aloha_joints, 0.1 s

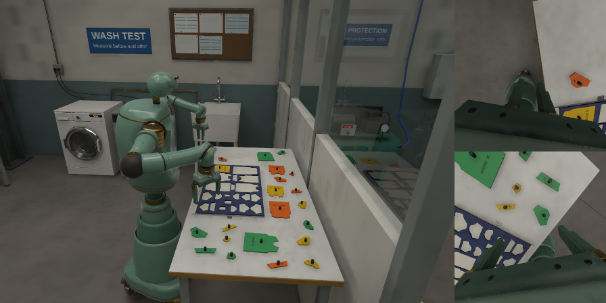R joints 89 99 -85 129 125 -107 -61, 299 -441 175, -1 0 -100, -82 -57 0, 110. L joints 82 100 -90 128 112 -94 -68, 291 445 126, 0 1 -100, 82 -57 -1, 26. Torso joints 366. Base. Camera 264 -1489 827, 11 92 -39, 99 -11 1
[1.438, 1.750, -1.568, 2.238, 1.948, -1.644, -1.179, 0.24, 1.555, 1.736, -1.479, 2.244, 2.174, -1.874, -1.073, 1.00, 0.366, 0.000, 0.000, 0.000]

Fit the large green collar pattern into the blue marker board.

[1.438, 1.757, -1.571, 2.235, 1.947, -1.637, -1.191, 0.24, 1.555, 1.738, -1.476, 2.256, 2.175, -1.878, -1.062, 1.00, 0.366, 0.010, -0.026, 0.044]
